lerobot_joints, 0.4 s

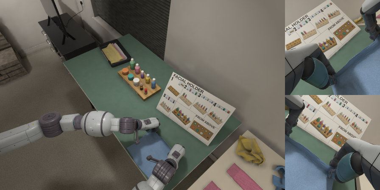R joints 94 32 -32 66 44 -58 3, 1051 -342 38, 26 4 -96, 95 15 26, 0, tips 22 50 154, 30 67 155, 6 61 154. L joints 111 3 -67 55 31 -57 44, 1054 -144 38, 26 -5 -96, -95 18 -26, 0, tips 19 -48 154, 26 -63 155, 6 -61 155. Torso joints 278. Base. Camera 698 -482 1054, 37 48 -80, 79 -62 -1
{"right_j1.pos": 94.4, "right_j2.pos": 32.4, "right_j3.pos": -32.1, "right_j4.pos": 66.4, "right_j5.pos": 44.3, "right_j6.pos": -58.0, "right_j7.pos": 3.5, "right_grip.pos": 0, "right_thumb_x.pos": 22.3, "right_thumb_y.pos": 49.7, "right_thumb_z.pos": 154.0, "right_index_x.pos": 30.4, "right_index_y.pos": 67.0, "right_index_z.pos": 155.5, "right_middle_x.pos": 6.0, "right_middle_y.pos": 60.9, "right_middle_z.pos": 154.4, "left_j1.pos": 111.1, "left_j2.pos": 3.1, "left_j3.pos": -67.1, "left_j4.pos": 54.6, "left_j5.pos": 31.1, "left_j6.pos": -56.9, "left_j7.pos": 43.5, "left_grip.pos": 0, "left_thumb_x.pos": 19.2, "left_thumb_y.pos": -48.3, "left_thumb_z.pos": 153.6, "left_index_x.pos": 25.7, "left_index_y.pos": -63.3, "left_index_z.pos": 154.7, "left_middle_x.pos": 6.2, "left_middle_y.pos": -60.7, "left_middle_z.pos": 154.7, "t1.pos": 278.2, "forward.pos": 0.0, "left.pos": 0.0, "turn_left.pos": 0.0}

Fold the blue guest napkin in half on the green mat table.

{"right_j1.pos": 94.0, "right_j2.pos": 32.8, "right_j3.pos": -31.8, "right_j4.pos": 67.7, "right_j5.pos": 43.8, "right_j6.pos": -57.6, "right_j7.pos": 3.9, "right_grip.pos": 0, "right_thumb_x.pos": 24.5, "right_thumb_y.pos": 76.7, "right_thumb_z.pos": 143.3, "right_index_x.pos": 28.9, "right_index_y.pos": 48.0, "right_index_z.pos": 147.5, "right_middle_x.pos": 6.7, "right_middle_y.pos": 52.7, "right_middle_z.pos": 149.8, "left_j1.pos": 110.8, "left_j2.pos": 3.7, "left_j3.pos": -67.0, "left_j4.pos": 56.1, "left_j5.pos": 30.0, "left_j6.pos": -56.9, "left_j7.pos": 44.5, "left_grip.pos": 0, "left_thumb_x.pos": 23.9, "left_thumb_y.pos": -74.0, "left_thumb_z.pos": 144.1, "left_index_x.pos": 29.0, "left_index_y.pos": -44.3, "left_index_z.pos": 147.3, "left_middle_x.pos": 6.8, "left_middle_y.pos": -52.6, "left_middle_z.pos": 150.3, "t1.pos": 278.2, "forward.pos": 0.1, "left.pos": -0.1, "turn_left.pos": 0.0}
